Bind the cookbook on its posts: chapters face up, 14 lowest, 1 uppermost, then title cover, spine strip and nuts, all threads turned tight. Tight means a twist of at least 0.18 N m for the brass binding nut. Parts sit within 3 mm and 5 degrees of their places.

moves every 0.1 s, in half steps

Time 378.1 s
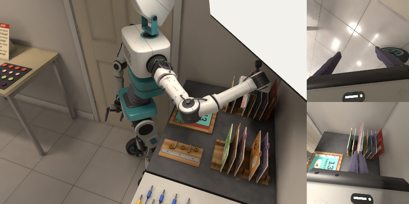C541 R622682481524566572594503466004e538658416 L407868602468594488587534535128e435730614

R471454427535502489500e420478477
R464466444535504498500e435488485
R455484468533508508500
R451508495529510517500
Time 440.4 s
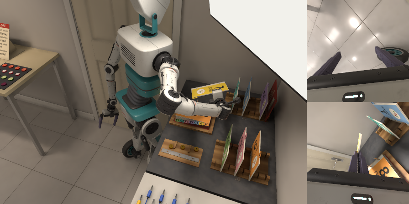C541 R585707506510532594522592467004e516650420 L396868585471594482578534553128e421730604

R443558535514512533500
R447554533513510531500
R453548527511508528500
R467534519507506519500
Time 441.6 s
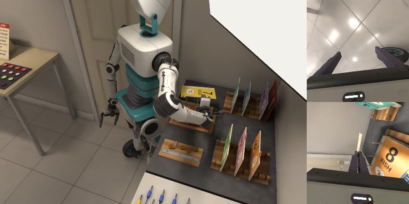C541 R572719509516524596496597476004e514653419 L397868588471594483580534550128e422730605

L501500502 B500500450
B500500445
B500500449
B500500462
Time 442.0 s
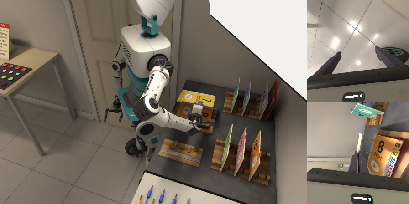C541 R566720495531524592492597477004e494653415 L406868600469594488587534537128e433730613

B500500481
hold
L499500498
hold
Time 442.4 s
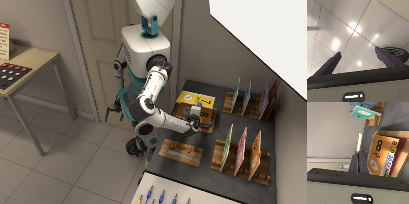C541 R565719493532524592492597477004e490653414 L407868601468594488587534535128e435730614

hold
hold
R502520499
R502538499
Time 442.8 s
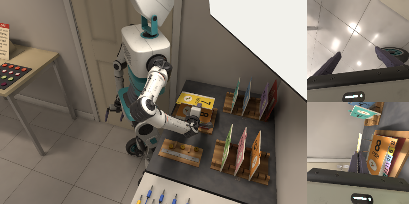C541 R565723493532524592492597477004e491654414 L407868601468594488587534535128e435730614

R504540498
R502536499
R501538502
R500546500
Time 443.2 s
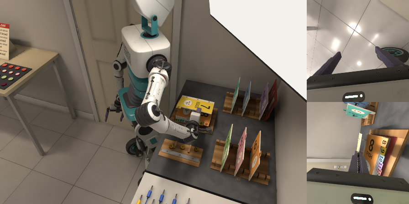C541 R566731493532524592492597478004e496660413 L407868601468594488587534535128e435730614

R500550500
R500546500
R498528501
hold
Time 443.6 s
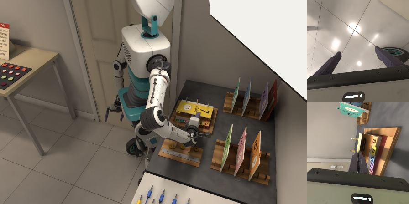C541 R566739493532524592492597478004e500665412 L407868601468594488587534535128e435730614

hold
R500500500
R500500500500500500538
hold
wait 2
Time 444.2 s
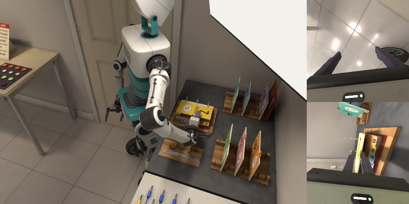C541 R566739493532524592492597477033e500665412 L407868601468594488587534535128e435730614

hold
hold
R500500496
R494500478
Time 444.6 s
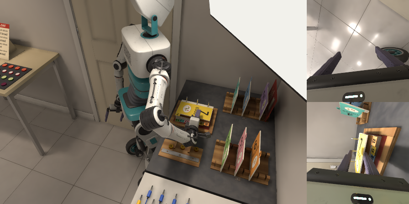C541 R565739493532524592492597477042e500665412 L407868601468594488587534535128e435730614

R487492464
R489458470
R495426480499498498500e458452510
R507418483493490495500
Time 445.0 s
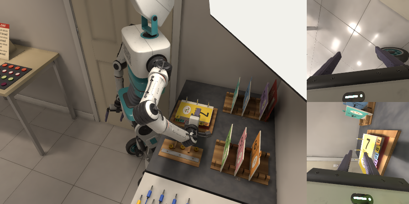C541 R564728486531525592493597476042e494658413 L407868601468594488587534535128e435730614

R520428477487482491497
R529452472483478488500
R533472468482476486500
R534478465481474485500
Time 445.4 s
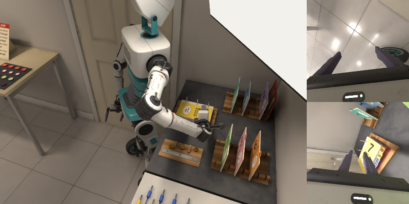C541 R570719480518536592507593463039e497650413 L407868601468594488587534535128e435730614

R534480465480474486495
R534480465480474487500
R536482464480474487500
R535482463480474486500
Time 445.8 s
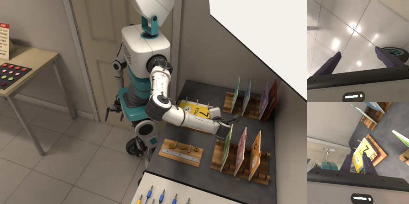C541 R577715473505547588523585453034e506650412 L407868601468594488587534535128e435730614

R533482464480474486496
R533482464480474486500
R535480463480474486500
R535480463480474486500
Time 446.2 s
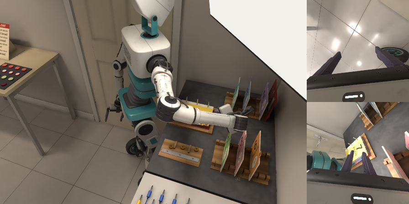C541 R585710463493562578544572446030e515651412 L407868601468594488587534535128e435730614

R535482463480474486495
R536482460480474486500
R538484459478474486500
R538486459478474486500
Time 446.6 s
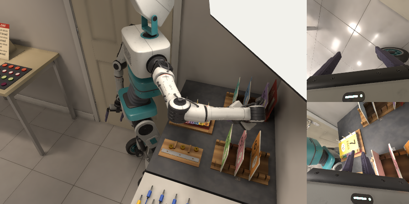C541 R593706454486575564562558447025e526654413 L407868601468594488587534535128e435730614

R540488458478474486500
R542492455476476487500
R543498452473478486497
R544502449473480486500
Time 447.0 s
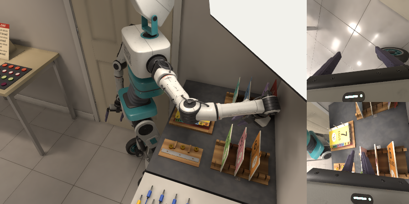C541 R601705445484586549575543450025e538658416 L407868601468594488587534535128e435730614

R548504448473480486500
R550508447471480486500
R550510447471480486500
R550510444471482486500
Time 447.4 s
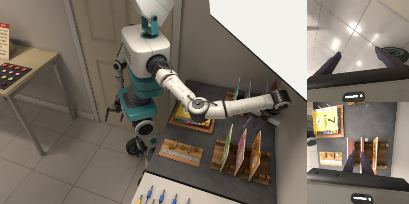C541 R612706434487595528586525455022e548661421 L407868601468594488587534535128e435730614

R552510443471482486500e530500516
R551516446471480486500e524498513
R549524449471482486500e513500509
R533544464479488488500
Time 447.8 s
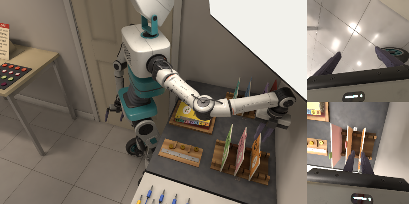C541 R623709422495600506593507464022e554662424 L407868601468594488587534535128e436730614

R517562480490494494500
R505566491496498497500
R502556499
R501532502
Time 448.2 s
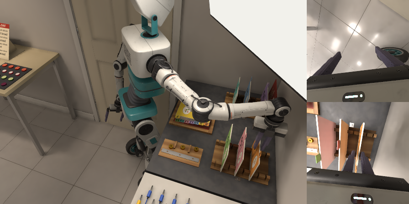C541 R625724419497600501594503466022e552663423 L407868601468594488587534535128e436730614

R500510500
hold
hold
R500500500500500500478
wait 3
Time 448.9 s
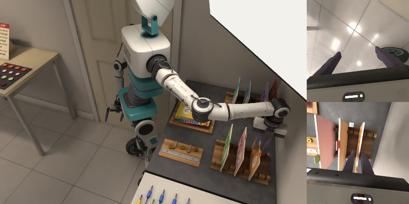C541 R625724419498600501594503466014e552664423 L407868601468594488587534535128e436730614

hold
hold
R500484500
R500454500
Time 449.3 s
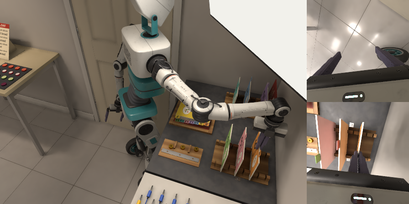C541 R625723419498600501594503466004e552663423 L407868601468594488587534535128e436730614

R505432511505500497500
R512426530517500494500
R518436545527500491500
R522450554532500489500
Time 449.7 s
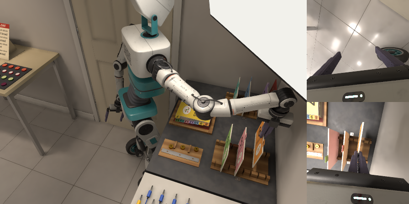C541 R627708425502599513594503466004e554662424 L407868601468594488587534535128e436730614

R522458558534500488500
R523460560536500487500
R523458560536502487500
R522458558536502487500
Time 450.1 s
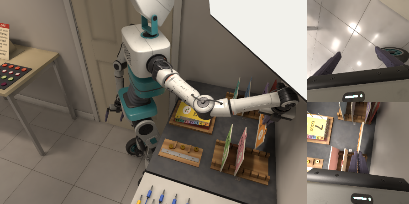C541 R633698440513590542594502466004e555661425 L407868601468594488587534535128e436730614

R521458556534500488500
R521458556534500488500
R522456558537502489500
R521456556537502489500
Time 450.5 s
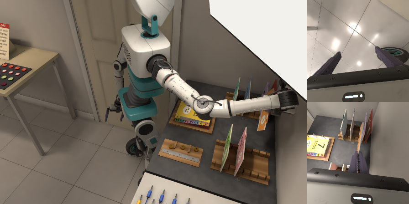C541 R638688452520574564594503466004e554662424 L407868601468594488587534535128e436730614

R513456554535504489500
R499458552535508494500
R480464545531514500500
R460474536527520509500
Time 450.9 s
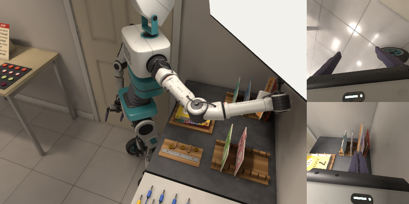C541 R636680463528556578591509460004e547661420 L407868601468594488587534535128e436730614

R443480530525522514500e406460459
R438484528522524518500
R435486527521524521500
R435488527521524521500
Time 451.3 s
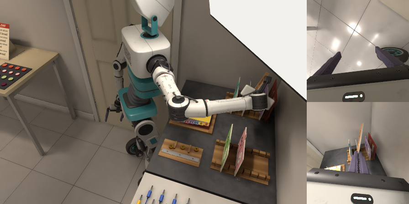C541 R625677469535548580581526448004e526652413 L407868601468594488587534535128e435730615

R437488526523524520500
R439490526523522520500
R437496526521520521500
R435504527521520521500
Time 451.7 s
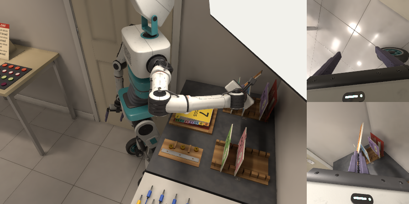C541 R611675475543540581566547441004e507645413 L407868601468594488587534535128e435730615

R433514526520518523500
R433526526522514527500
R431540527521510530500
R431554527521506530500
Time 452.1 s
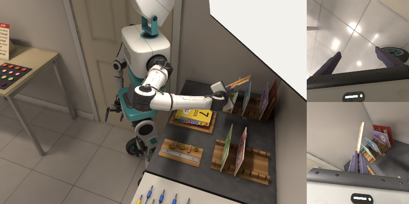C541 R596681481546536581547568444004e492642416 L407868601468594488587534535128e435730615

R431562527519504531500
R431568527519502531500
R431570527519502531500
R433570526519502531500
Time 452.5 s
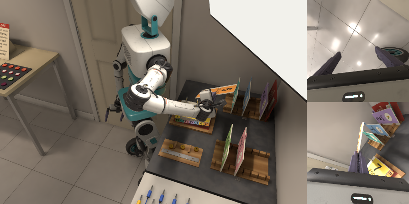C541 R579697487540532586525587456004e486642418 L407868601468594488587534535128e435730615

R433570526519502531500
R431572527520502532500e503516496
R433572526520500532500
R433572526518500531500
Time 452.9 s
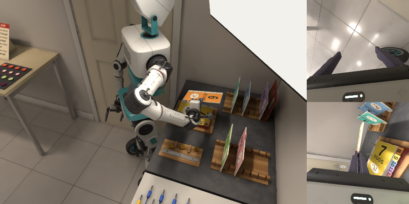C541 R564713493535526590502596471004e486645417 L407868601468594488587534535128e435730614

R445570520515502526500
R466564512510500515500
R485548505504498507500
R495524503
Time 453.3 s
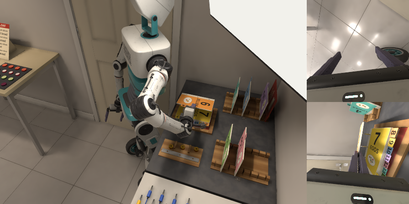C541 R558725496532524592492597478004e491651414 L407868601468594488587534535128e435730614

hold
hold
hold
R504510498
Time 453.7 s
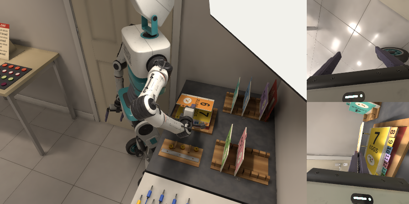C541 R558726496532524591492597477004e492652414 L407868601468594488587534535128e435730614

R505522497502502499500
R505532497
R502538499
R500544500498500501500
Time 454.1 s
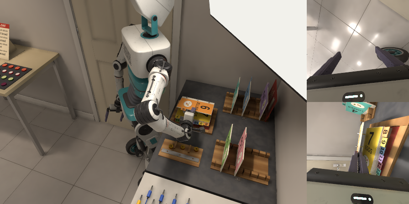C541 R558733496533523591492597478004e495657413 L407868601468594488587534535128e435730614

R500544500
R500526500
R500508500
hold
hold
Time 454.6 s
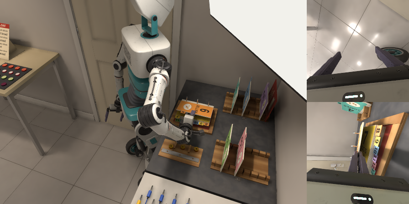C541 R559738496533524591492597477004e498661412 L407868601468594488587534535128e435730614

R500500500500500500538
hold
hold
hold
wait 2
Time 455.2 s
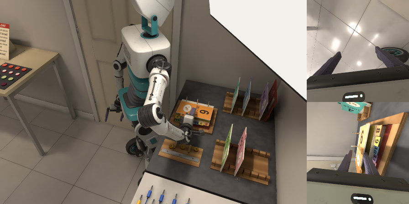C541 R559738496533524591492597477041e498661412 L407868601468594488587534535128e435730614

hold
hold
R496498488
R489498468
R487476464
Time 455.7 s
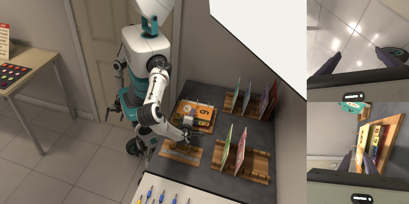C541 R558738494533524591492597477042e497660412 L407868601468594488587534535128e435730614

R492436475e457448512
R506412481499492498496
R523414475497478495500
R540428467496470493492
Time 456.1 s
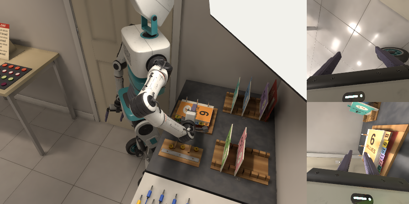C541 R559722487526525593495597475042e492648414 L407868601468594488587534535128e435730614

R545442460496466491500
R545450460496464491487
R547454459496462491500
R546456457495464489496
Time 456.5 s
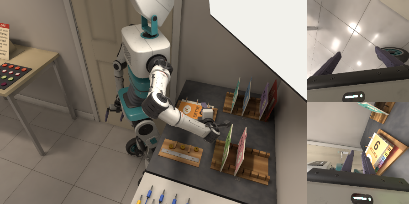C541 R567711479506528596507596471029e505648412 L407868601468594488587534535128e435730614

R542460459492466488500
R536468460488468488500
R532478462485470487500
R528486466481472485497
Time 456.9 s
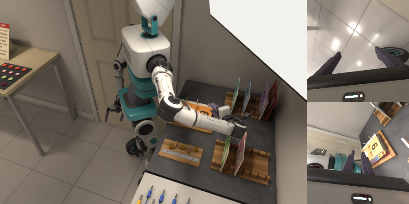C541 R577703469481538590525591467025e518652412 L407868601468594488587534535128e435730614

R523494469479474484500
R519502471476478483500
R515506472475480481500
R514508473475480481500
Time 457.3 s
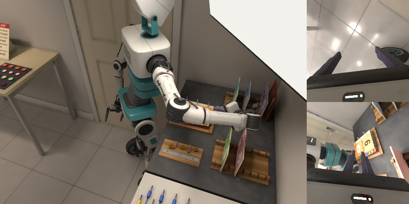C541 R581703462473557578543579457022e525654413 L407868601468594488587534535128e435730614

R514510473475480481500
R515510472474480479500
R515510472474480479500
R514508473475480481500
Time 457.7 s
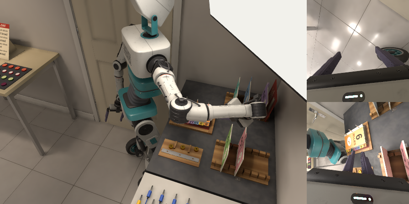C541 R584705456472575560561562451022e528655413 L407868601468594488587534535128e435730614

R516508474475482481500
R517508471472482480500
R517508471472480480500
R517506471475480481500
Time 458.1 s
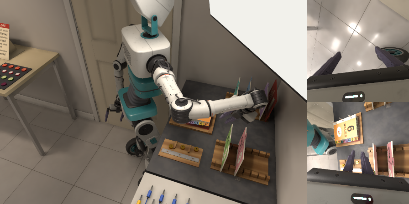C541 R587706450476587543574545450022e529655414 L407868601468594488587534535128e435730614

R517506471475480481500e502506499
R517506471472480480500
R520506472474480479500
R519506471475482481500
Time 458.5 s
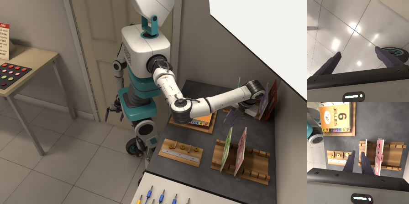C541 R591707444485597521587523456022e529656414 L407868601468594488587534535128e435730614

R519508471475482481500
R515524477479484484500
R508552485486490489500
R503568492493494495500
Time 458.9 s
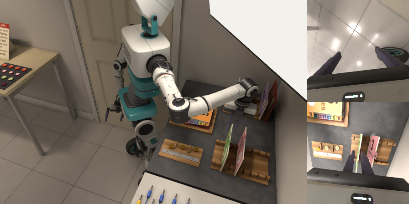C541 R595714438497600502594504466022e526654413 L407868601468594488587534535128e435730614

R501566497
R500548500
hold
R500504500
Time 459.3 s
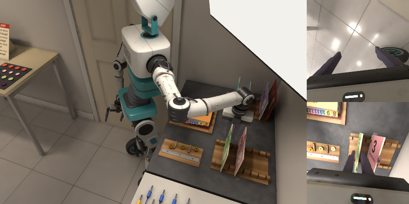C541 R595724438497600501594503467022e526654413 L407868601468594488587534535128e435730614

hold
hold
R500500500500500500478
hold
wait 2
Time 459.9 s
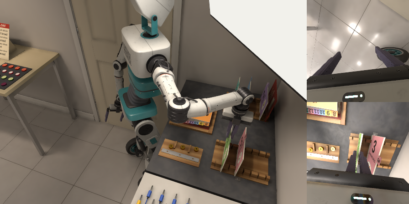C541 R595724438498600501594503467004e526654413 L407868601468594488587534535128e435730614

hold
hold
R500482500
R500452500
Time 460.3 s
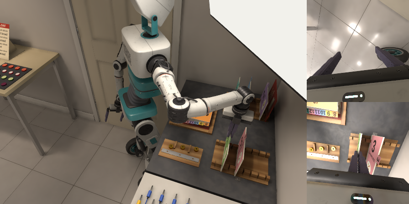C541 R595721438498600501594503467004e526654413 L407868601468594488587534535128e435730614

R504432504505502497500
R508426516517502494500e495508498
R512432525527500491500
R513444531532500489500
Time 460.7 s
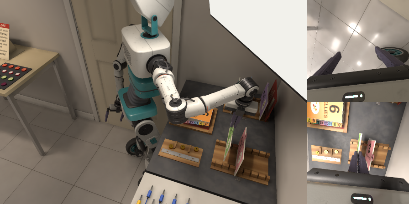C541 R597708441502599513594502466004e524655413 L407868601468594488587534535128e435730614

R512454534534502488500
R514456533536502487500
R513456531536500487500
R513456531536500487500
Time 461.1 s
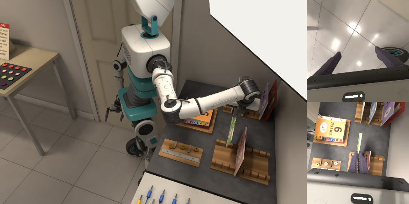C541 R600698448512591539594502466004e520655412 L407868601468594488587534535128e435730614

R513454531536502487500
R513452531536502487500
R512452530534500488500
R512452530534500488500
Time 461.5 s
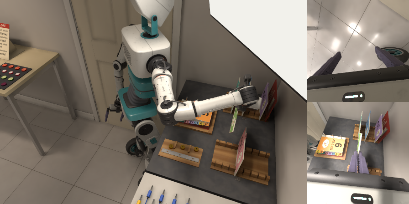C541 R603686456521574564594502466004e517656412 L407868601468594488587534535128e435730614

R511452530537502489500
R511450530537502489500
R507454528534506492500e487516497
R502462526532510502500
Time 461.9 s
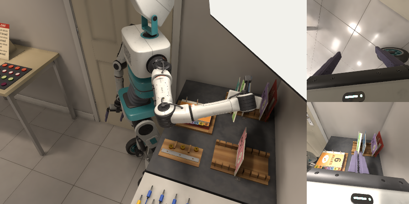C541 R605677462527555579594504465004e514658411 L407868601468594488587534535128e435730614

R494474523528516511500
R486488518523520520500
R481496516519520524500
R480498514515520526500
